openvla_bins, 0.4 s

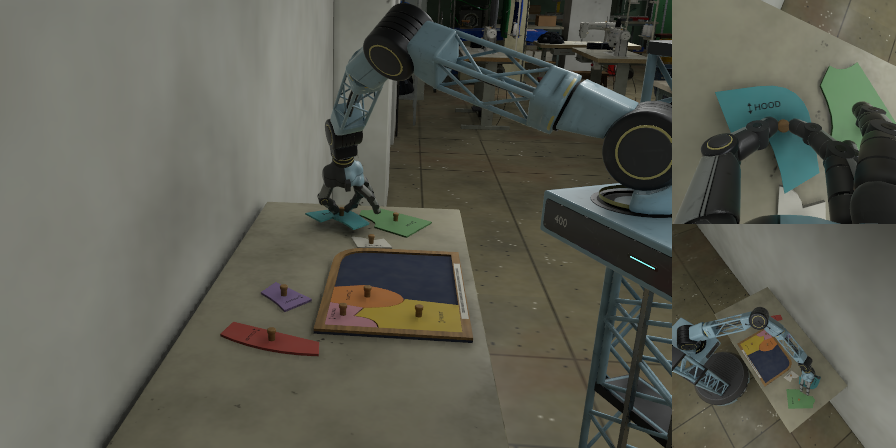R 18 -50 1993, -1 69 72, 97 -16 17, 11, tips 0 -20 175, 30 97 175, 0 15 178, -30 97 175. Camera 681, 1 -94 -34

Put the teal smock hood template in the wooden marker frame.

137 126 83 129 89 115 1 128 128 128 128 126 129 128 128 128 128 126 129
